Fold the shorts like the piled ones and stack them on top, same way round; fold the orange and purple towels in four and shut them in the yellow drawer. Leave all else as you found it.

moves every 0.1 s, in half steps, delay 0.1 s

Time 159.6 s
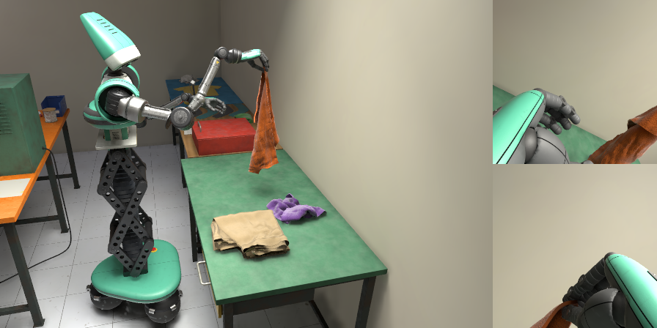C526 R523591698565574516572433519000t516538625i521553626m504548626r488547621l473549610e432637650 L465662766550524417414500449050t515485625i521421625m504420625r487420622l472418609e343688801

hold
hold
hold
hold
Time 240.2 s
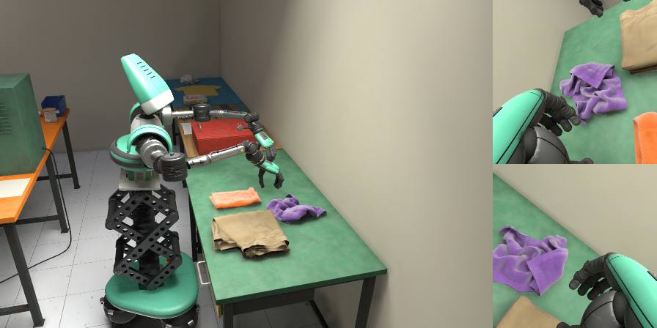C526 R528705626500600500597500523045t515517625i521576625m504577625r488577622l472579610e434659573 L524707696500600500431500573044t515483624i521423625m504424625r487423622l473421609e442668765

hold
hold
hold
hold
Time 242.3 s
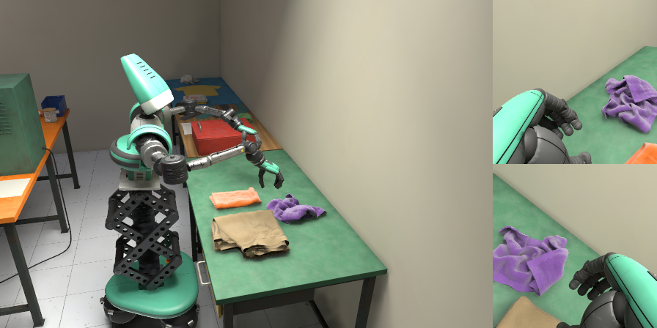C526 R528705626500600500597500523045t515517625i521576625m504577625r488577622l472579610e434660573 L509700715516589457402521507030t515475624i521431625m504431625r487430622l473428609e418672800

L476500528476478501500
L476504528473484501500
L476502528470486498500
L476502528470488498500
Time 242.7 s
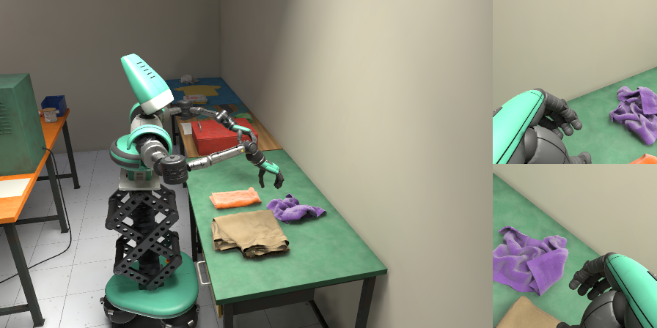C526 R528705626500600500597500523045t515517625i521576625m504577625r488577622l472579610e434660573 L504700721523580444403520488030t515475624i521431625m504431625r487430622l473428609e408676807

L476504528469488499500
L476504528469488499500e450510522
L475504526469486499500
L477504525469486499500
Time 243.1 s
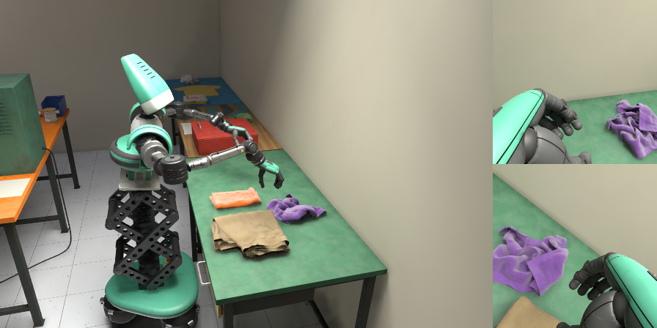C526 R528705626500600500597500523045t515517625i521576625m504577625r488577622l472579610e434661573 L499700726530565430405517474030t515475624i521431625m504431625r487430622l473428609e397679811

L478502526469486496500
L478504526469488496500
L477504525469488499500
L477504525469486499500
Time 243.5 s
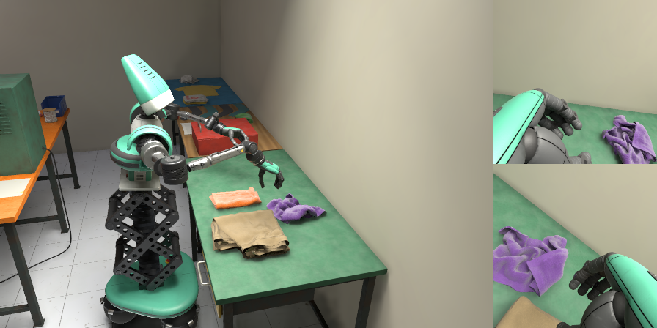C526 R528705626500600500597500523045t515517625i521576625m504577625r488577622l472579610e434661573 L495700731539547420408511462030t515475624i521431625m504431625r487430622l473428609e386683814

L475504523469486499500
L477504522470488498500
L481504518476492498500
L487502512483494499500
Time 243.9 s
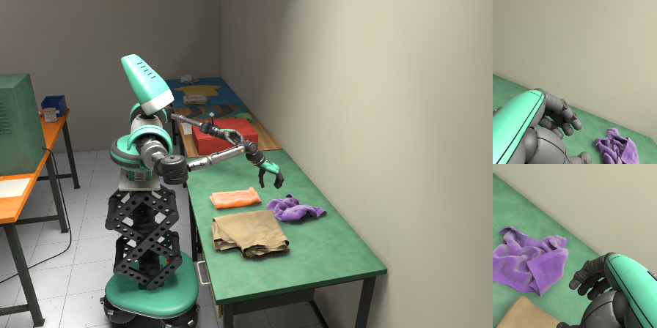C526 R528705626500600500597500523045t515517625i521576625m504577625r488577622l472579610e434661573 L490700736547528416412503452030t515475624i521431625m504431625r487430622l473428609e377687814

L494500505492496500500
L499500501
hold
hold
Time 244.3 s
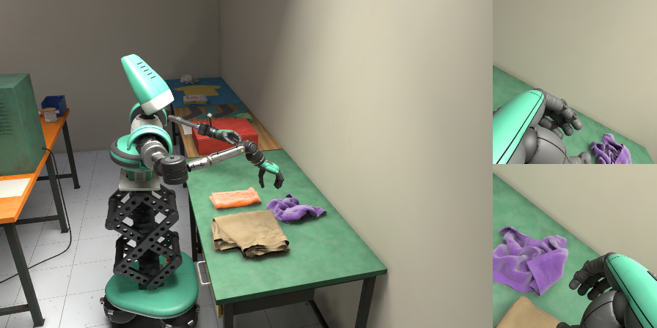C526 R528705626500600500597500523045t515517625i521576625m504577625r488577622l472579610e434661573 L489700737549524416413500450030t515475624i521431625m504431625r487430622l473428609e375688814

hold
R499498496
R499496487499502499500
R501494477497502497500
R500494470496502498500
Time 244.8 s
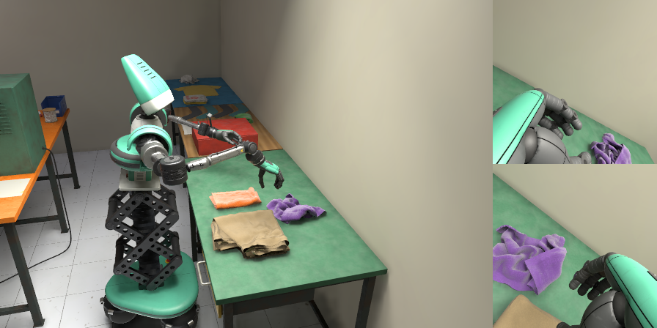C526 R528704624501600499597499522045t515517625i521576625m504577625r488577622l472579610e433661572 L489700737549524416413500450030t515475624i521431625m504431625r487430622l473428609e375688814

R500492462494502497500e482498492
R499492455494502497500e478498491
R496490449493502496500e475500488 Le500498500
R495494442493502496500e472510488
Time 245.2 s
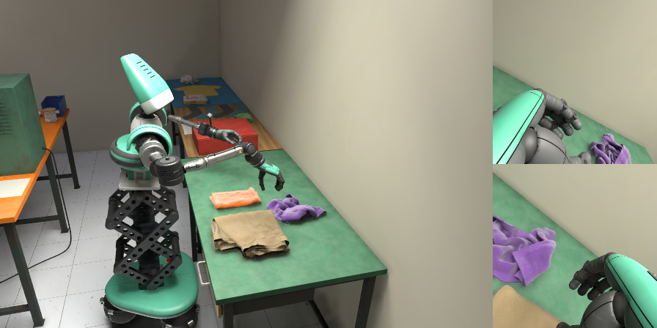C526 R528703614503600495598498521045t515517625i521576625m504577625r488577622l472579610e429661570 L489700737549524416413500450030t515475624i521431625m504431625r487430622l473428609e375687814

R493494440494502497500e473516489
R492500439494502497500e471518486
R489504442494500497500
R488508446
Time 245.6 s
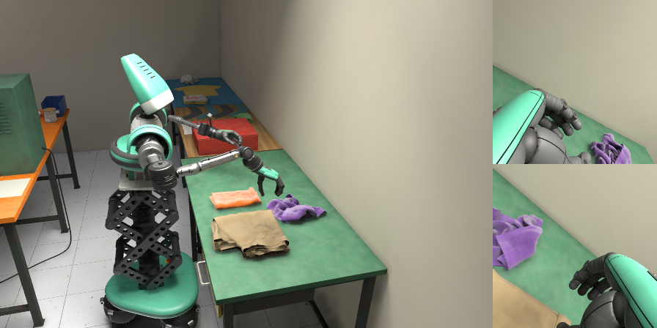C526 R526702601506599491598496520045t515517625i521576625m504577625r488577622l472579610e423665567 L489700737549524416413500450030t515475624i521431625m504431625r487430622l473428609e375687814

R487512451497498497500e472528491
R489518459497496497500e473530492
R490526471499494499500e483552497 Le500502500
R495528486501490499500e491560503
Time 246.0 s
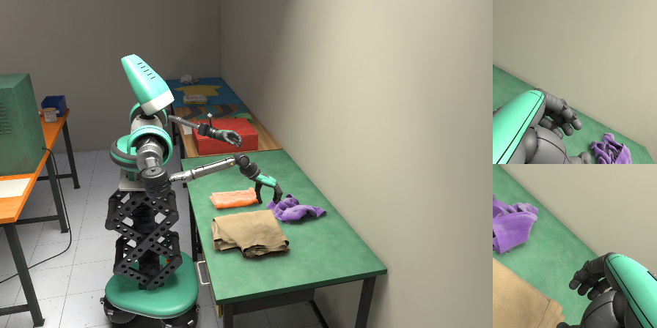C526 R524706591508599489597495522045t515517625i521576625m504577625r488577622l472579610e417671565 L489700737549524416413500450030t515475624i521431625m504431625r487430622l473428609e375688814

R498536504503484497500e500572508
R505546526504478499500e508578514
R511538544504476496500e518568519
R517528556503476494500e521558522
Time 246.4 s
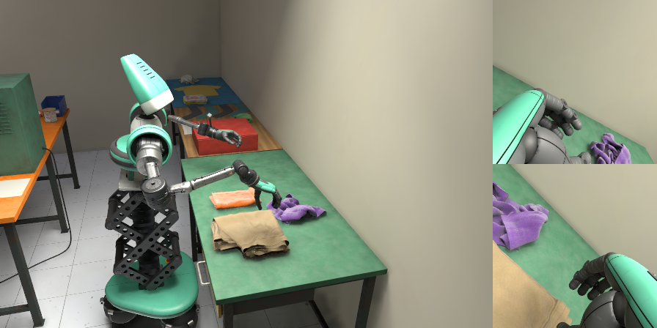C526 R525714596510599493593493535045t515517625i521576625m504577625r488577622l472579610e419685568 L489700737549524416413500450030t515475624i521431625m504431625r487430622l473428609e375687814

R520520571502472493500e530552526
R524512587500468492500e539546532
R525506597500468492500e546542537
R528500606500470492500
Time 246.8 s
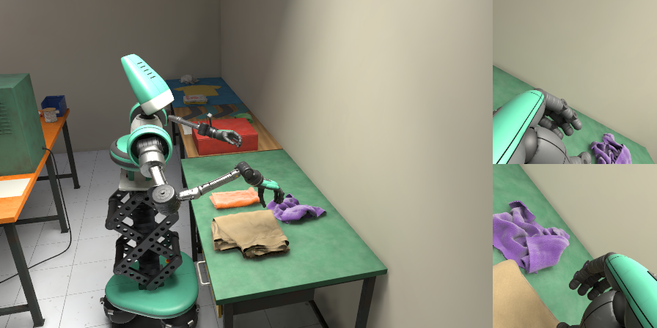C526 R531717617517598496581488557045t515517625i521576625m504577625r488577622l472579610e427695575 L489700737549524416413500450030t515475624i521431625m504431625r487430622l473428609e375687814

R525502611500472494500
R523500613499476496500e555514544
R522498611497480497500e555502541
R518494607494482497500e555494541
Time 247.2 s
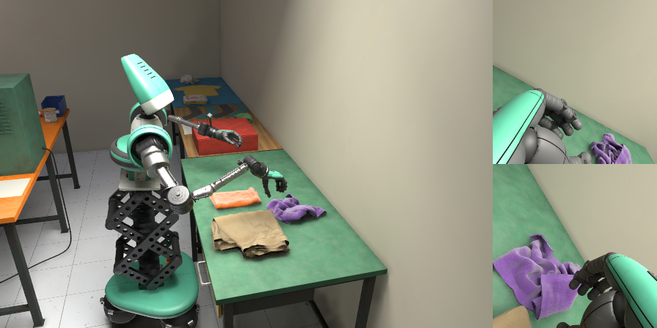C526 R535717638520598498571487569045t515517625i521576625m504577625r488577622l472579610e439699584 L489700737549524416413500450030t515475624i521431625m504431625r487430622l473428609e375687814

R514490605493480496500e554490543
R512482598492482494500e551484543
R508480591489482494500e547480541
R504478584488484493500e541476538
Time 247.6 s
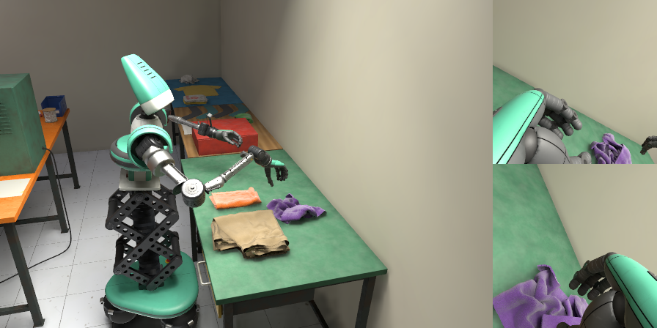C526 R538713662525597493559491580045t515517625i521576625m504577625r488577622l472579610e451695594 L489700737549524416413500450030t515475624i521431625m504431625r487430622l473428609e375687814

R503476574486486491500e537472534
R502476564488488490500e533472532
R502478555489488491500e527474529
R501480548489490491500e525474526
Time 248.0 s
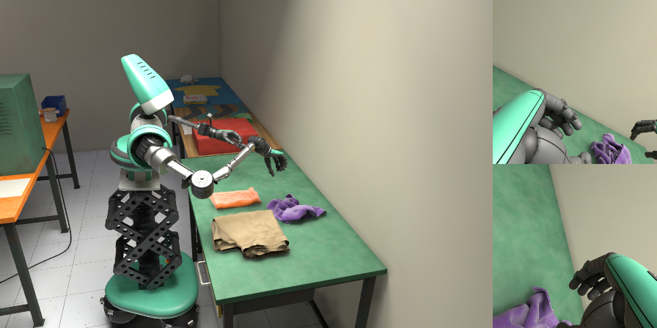C526 R539708675532594486551496586045t515517625i521576625m504577625r488577622l472579610e458689601 L489700737549524416413500450030t515475624i521431625m504431625r487430622l473428609e375687814

R500482538488492493500e521476522
R500484530490494493500e516480517
R501486521493496496500e509486513
R500492514494496497500e507488510
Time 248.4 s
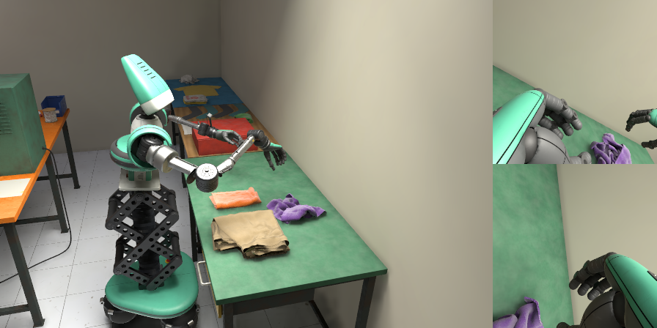C526 R540705681536591481547500588045t515517625i521576625m504577625r488577622l472579610e462685605 L489700737549524416413500450030t515475624i521431625m504431625r487430622l473428609e375687814

R500494508e504492504
hold
hold
hold
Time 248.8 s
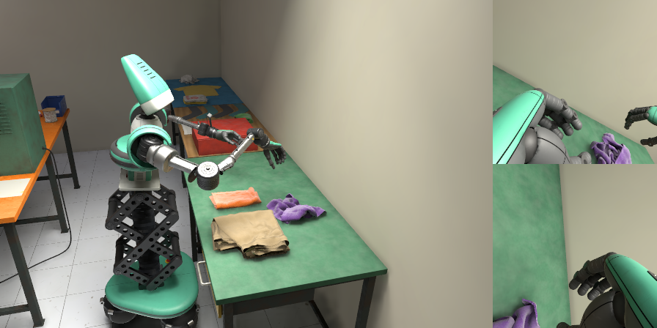C526 R540705682537591480546500589045t515517625i521576625m504577625r488577622l472579610e462684606 L489700737549524416413500450030t515475624i521431625m504431625r487430622l473428609e375687814

hold
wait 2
R504512507t500505500i500495500m500495500r500495500l500496500
R508526514
R512542519t500505500i500495500m500495500r500495500
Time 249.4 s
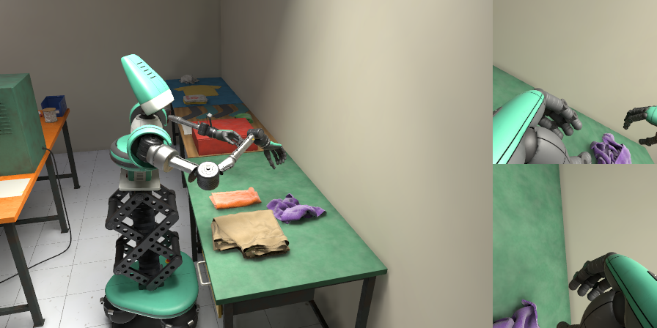C526 R541708683537591480546500589038t515520625i521573625m504573625r488573622l472576610e463685607 L489700737549524416413500450030t515475624i521431625m504431625r487430622l473428609e375687814

R516550520t500505500i500495500m500495500r500495500l500496500
R518552519501500499500t500504500i500496500m500496500l500496500
R517552515t500503499m500499499l500496500
R517554509t501513497i500493499m500496499
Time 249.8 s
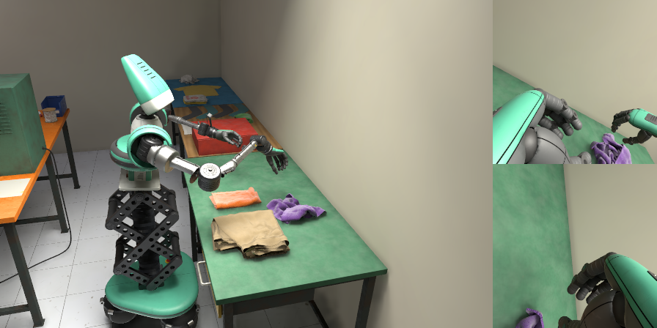C526 R544719687537591481546500589028t515525624i521568625m504568625r488568622l472571610e463689611 L489700737549524416413500450030t515475624i521431625m504431625r487430622l473428609e375687814

R518552508t500503500i500498500m500499500
R517552506t500508499i500495499m500497500
R517552503t499495501i500503500m500501500
R520550495m500501500
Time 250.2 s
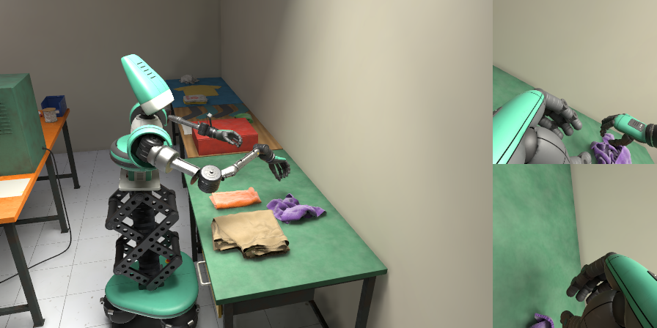C526 R548730688537591481546500589018t515532623i521564625m504566625r488568622l472570610e463693615 L489700737549524416413500450030t515475624i521431625m504431625r487430622l473428609e375687814

R522550488
R517540486
R512528489
R506512495
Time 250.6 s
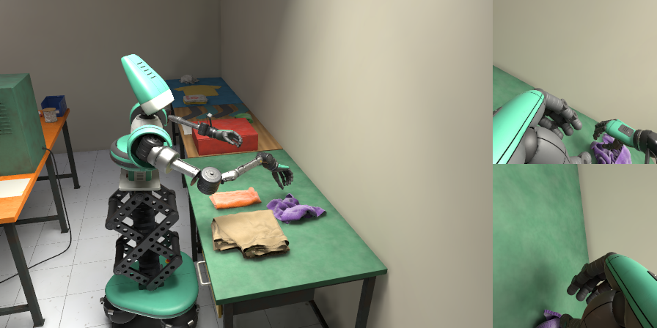C526 R552739686537591481546500589025t515527624i521567625m504567625r488568622l472570610e462696617 L489700737549524416413500450030t515475624i521431625m504431625r487430622l473428609e375687814

hold
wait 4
R501498499
hold
R500498500
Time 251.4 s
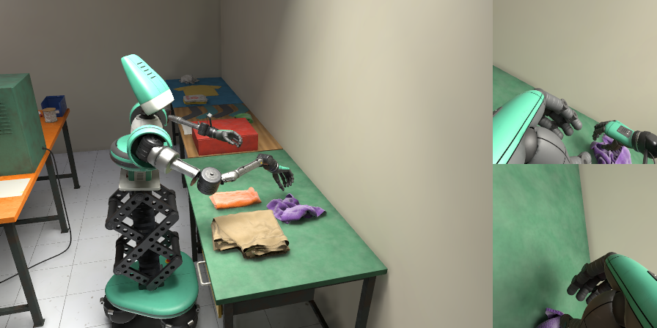C526 R552739686537591481546500589025t515527624i521567625m504567625r488568622l472570610e462696617 L489700737549524416413500450030t515475624i521431625m504431625r487430622l473428609e375687814

hold
hold
R501506499
R506514497
R509524497
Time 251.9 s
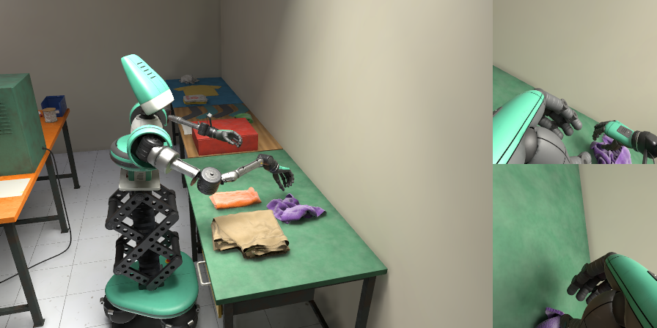C526 R553741686537591481546500589025t515527624i521567625m504567625r488568622l472570610e462696617 L489700737549524416413500450030t515475624i521431625m504431625r487430622l473428609e375687814

R511528498e501500510
R513530496
R513526496
R509522497
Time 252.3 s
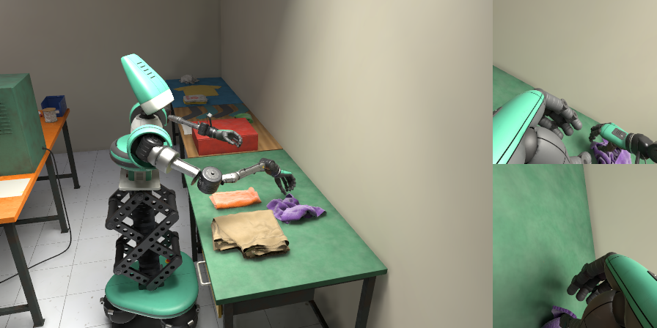C526 R556747685537591481546500589025t515527624i521567625m504567625r488568622l472570610e463697620 L489700737549524416413500450030t515475624i521431625m504431625r487430622l473428609e375687814

R507514499
R503508500
R500502500
hold
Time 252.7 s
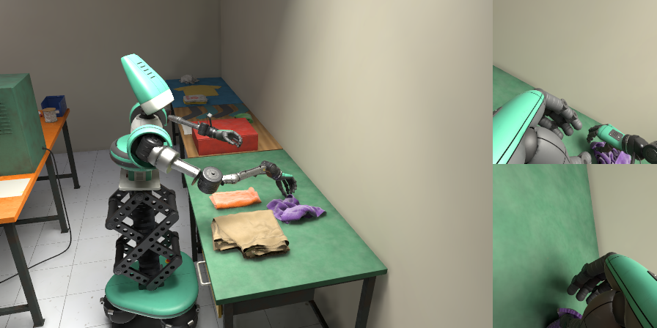C526 R557749685537591481546500589025t515527624i521567625m504567625r488568622l472570610e463697621 L489700737549524416413500450030t515475624i521431625m504431625r487430622l473428609e375687814

hold
Rt500502500i500498500m500498500r500497500l501497500
Rt500504500i500496500m500496500r500495500l501494500
Rr500495500
Rt500503500i500496500m500496500r500495500l500495500
Rt500503500i500496500m500496500r500495500l500494500
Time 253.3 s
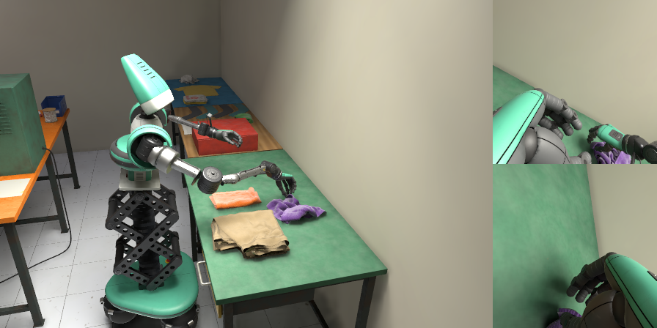C526 R557749685537591481546500589018t515531624i521564625m504564625r488563622l473565610e463697621 L489700737549524416413500450030t515475624i521431625m504431625r487430622l473428609e375687814

Ri500496500m500496500r500495500l500494500
Rt500503500i500496500m500496500r500494500l500494500
Rt500503500i500496500m500496500r500494500l500494500
Rt500503500i500496500m500496500r500494500l500494500
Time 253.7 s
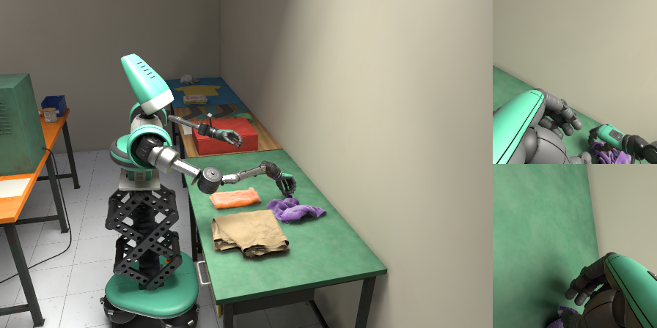C526 R557749685537591481546500589011t515534624i521559625m504559625r488557622l472558610e463697621 L489700737549524416413500450030t515475624i521431625m504431625r487430622l473428609e375687814

Rt500503500i500496500m500496500r500494500l500494500
Rt500503500i500496500m500496500r500494500l500494499
Rt500504500i500495500m500495500r500495500
Rt500504500i500495500m500495500
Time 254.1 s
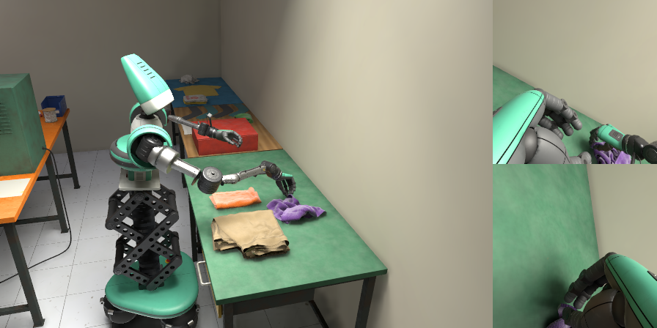C526 R557749685537591481546500589002t515537624i521554625m504554625r487549622l472550609e463697621 L489700737549524416413500450030t515475624i521431625m504431625r487430622l473428609e375687814

Rt500504500i500495499m500495500
Rt500505500i500495499m500495500
Rt500506500i500496499m500495499
Rt500507499
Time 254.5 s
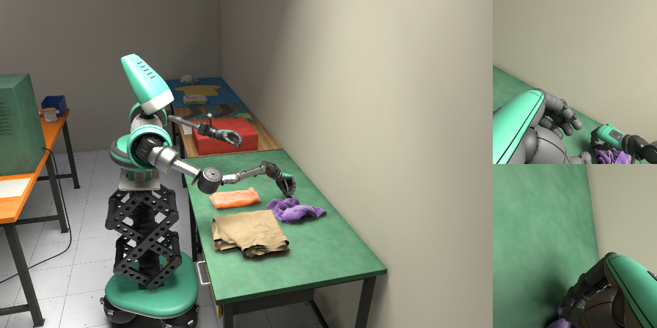C526 R557749685537591481546500589000t515538625i521549625m504551627r487547622l472549609e463697621 L489700737549524416413500450030t515475624i521431625m504431625r487430622l473428609e375687814

Rt500509499
Rt501511496i499496498m501495497
Rt502525490i498488495m501491496
Rt504536481i498481491m501487494
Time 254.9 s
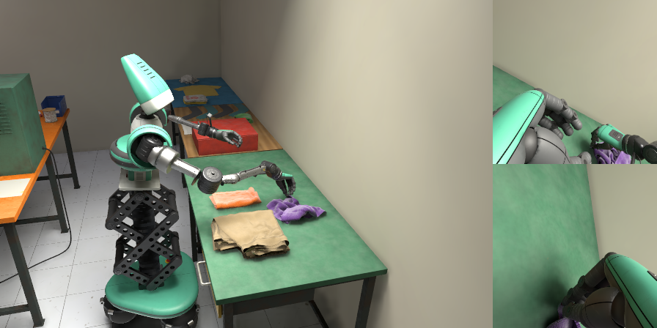C526 R557749685537591481546500589000t515540626i521549625m504550627r487547622l472549609e463697621 L489700737549524416413500450030t515475624i521431625m504431625r487430622l473428609e375687814

Rt505538479i498479490m501486493
hold
hold
hold
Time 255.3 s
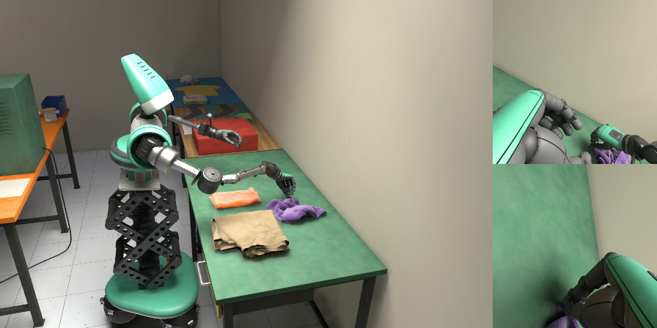C526 R556749685537591481546500589000t515544624i522549625m507549627r487547622l472549609e463697621 L489700737549524416413500450030t515475624i521431625m504431625r487430622l473428609e375687814

R499500499
hold
R500500497
R500498497
hold
R499498499
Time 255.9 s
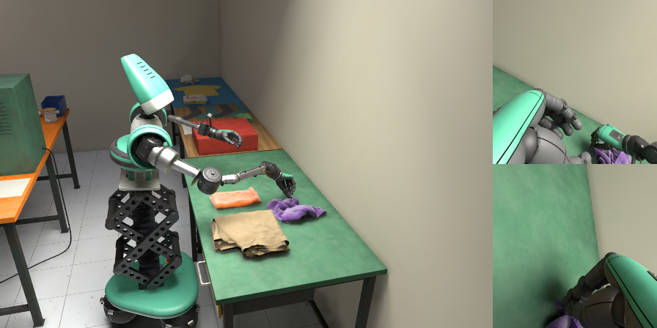C526 R556749684537591481546500589000t515544624i522549625m507549627r487547622l472549609e462697621 L489700737549524416413500450030t515475624i521431625m504431625r487430622l473428609e375687814

R499500499
R499500499
R499500499
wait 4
R497492500
R496484501
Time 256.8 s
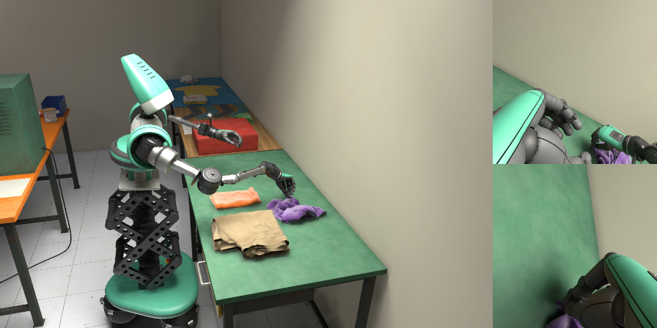C526 R556749684537591481546500589000t515544624i522549625m507549627r487547622l472549609e462697620 L489700737549524416413500450030t515475624i521431625m504431625r487430622l473428609e375687814

R496478501
R496474501
R494472503
R496472504
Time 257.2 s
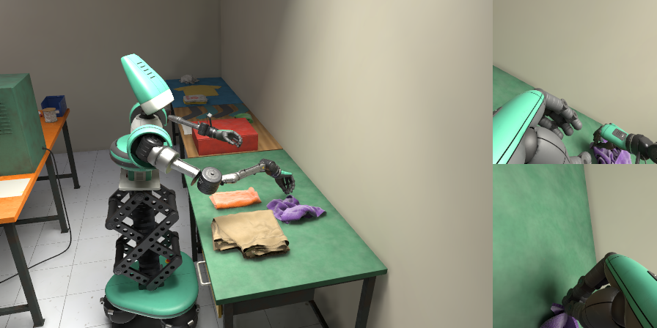C526 R555744684537591481546500589000t515544624i522549625m507549627r487547622l472549609e462696618 L489700737549524416413500450030t515475624i521431625m504431625r487430622l473428609e375687814

R497480503t500499500i499501500m497501498r500504500l500503500
R496486501l500504500
R497492500t501503499i499498499
Rt503520492i499489495m500495497
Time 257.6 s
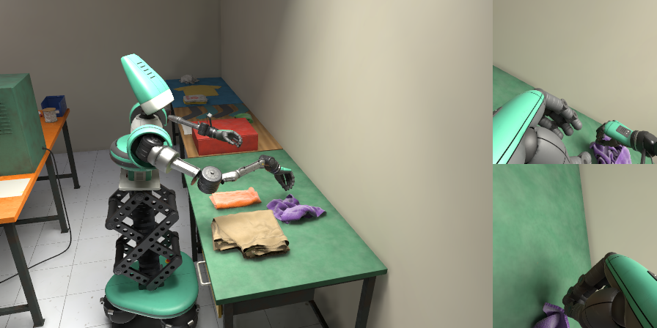C526 R554740685538591481546500589000t514542625i521552626m504550626r487551622l472552609e463695618 L489700737549524416413500450030t515475624i521431625m504431625r487430622l473428609e375687814

Rt503519493i499489496
Rt502511497i499493498m500497499
Rt501501499i500498499m499499499
Rt500499499i500498499m499500499
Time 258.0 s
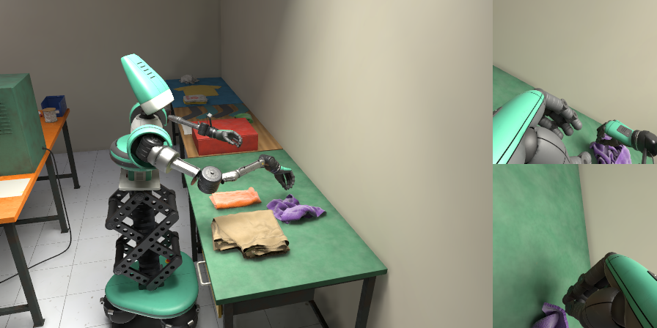C526 R554740685537591481546500589000t514544624i521552626m504551626r487551622l472553609e463695618 L489700737549524416413500450030t515475624i521431625m504431625r487430622l473428609e375687814

Rt501500499i500499499
R500500500
Rt501505499i500501500m501499500
Ri500501500
hold
Rt501504499m500499500
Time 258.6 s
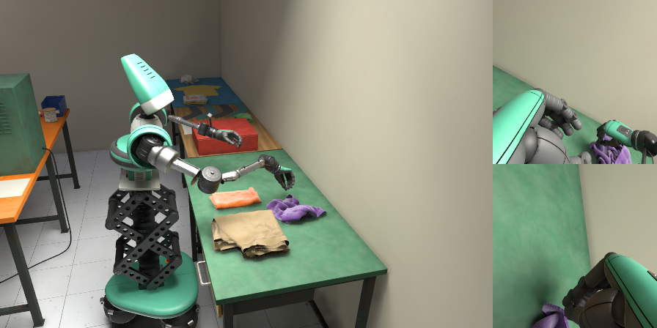C526 R554740685537591481546500589000t513540625i521549625m504550625r487551622l472553609e463695618 L489700737549524416413500450030t515475624i521431625m504431625r487430622l473428609e375687814

hold
Rt501503499
hold
Ri501502501
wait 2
Rt501504499i500500499
hold
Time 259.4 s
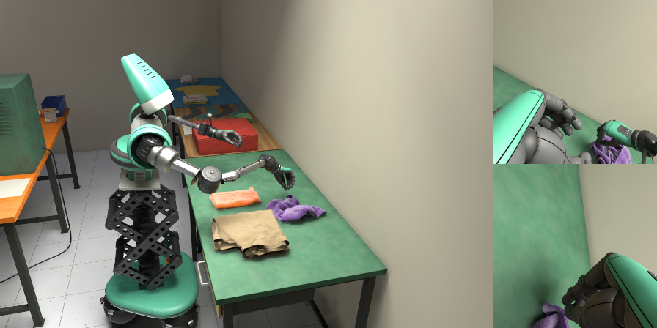C526 R554740685537591481546500589000t514541624i522551626m504550625r487551622l472553609e463695618 L489700737549524416413500450030t515475624i521431625m504431625r487430622l473428609e375687814

hold
Rt501503499
hold
hold
hold
hold
hold
hold
hold
Rt500503499
hold
Ri500502500
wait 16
R497502506
R494506508t501500499i501508502m500503500r500503500l500503501
